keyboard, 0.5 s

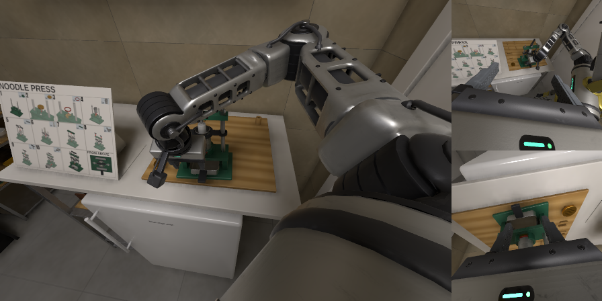R -100 336 304, 1 94 35, -100 -1 5, 60. L -372 -91 9, 45 49 75, 86 0 -51, 110. Base. Head -42 43. Camera 467, 0 68 73, 100 0 0

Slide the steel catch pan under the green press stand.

R> a42 r74 s23
